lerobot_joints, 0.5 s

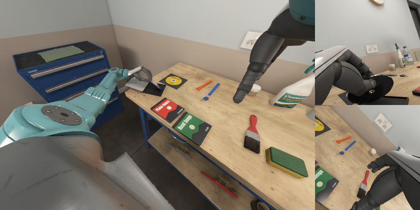R joints 134 6 -80 99 -90 100 -88, 407 46 311, 0 0 -100, 100 0 0, 96, tips 15 -12 123, 21 106 124, 4 106 125. L joints 42 50 9 39 124 -88 -63, 529 487 81, 34 -78 -52, -68 18 -71, 0, tips 15 -39 123, 20 -53 125, 5 -54 124. Torso joints 279. Camera 139 55 436, 52 48 -71, 68 -73 0
{"right_j1.pos": 134.2, "right_j2.pos": 6.1, "right_j3.pos": -80.2, "right_j4.pos": 98.6, "right_j5.pos": -89.8, "right_j6.pos": 99.7, "right_j7.pos": -87.7, "right_grip.pos": 100, "right_thumb_x.pos": 15.0, "right_thumb_y.pos": -12.0, "right_thumb_z.pos": 123.1, "right_index_x.pos": 21.2, "right_index_y.pos": 105.6, "right_index_z.pos": 124.3, "right_middle_x.pos": 4.0, "right_middle_y.pos": 106.3, "right_middle_z.pos": 125.3, "left_j1.pos": 41.7, "left_j2.pos": 49.5, "left_j3.pos": 9.0, "left_j4.pos": 38.9, "left_j5.pos": 123.7, "left_j6.pos": -88.0, "left_j7.pos": -63.2, "left_grip.pos": 0, "left_thumb_x.pos": 14.9, "left_thumb_y.pos": -39.3, "left_thumb_z.pos": 123.1, "left_index_x.pos": 20.3, "left_index_y.pos": -52.8, "left_index_z.pos": 125.1, "left_middle_x.pos": 4.6, "left_middle_y.pos": -54.0, "left_middle_z.pos": 124.4, "t1.pos": 278.6}

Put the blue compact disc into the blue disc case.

{"right_j1.pos": 134.2, "right_j2.pos": 6.1, "right_j3.pos": -80.2, "right_j4.pos": 98.6, "right_j5.pos": -89.8, "right_j6.pos": 99.7, "right_j7.pos": -87.7, "right_grip.pos": 100, "right_thumb_x.pos": 15.0, "right_thumb_y.pos": -12.0, "right_thumb_z.pos": 123.1, "right_index_x.pos": 21.2, "right_index_y.pos": 105.6, "right_index_z.pos": 124.3, "right_middle_x.pos": 4.0, "right_middle_y.pos": 106.3, "right_middle_z.pos": 125.3, "left_j1.pos": 32.5, "left_j2.pos": 53.7, "left_j3.pos": 8.3, "left_j4.pos": 53.2, "left_j5.pos": 122.4, "left_j6.pos": -79.7, "left_j7.pos": -63.5, "left_grip.pos": 28, "left_thumb_x.pos": 14.8, "left_thumb_y.pos": -22.4, "left_thumb_z.pos": 124.1, "left_index_x.pos": 20.3, "left_index_y.pos": -71.2, "left_index_z.pos": 124.9, "left_middle_x.pos": 4.6, "left_middle_y.pos": -70.6, "left_middle_z.pos": 125.3, "t1.pos": 278.6}
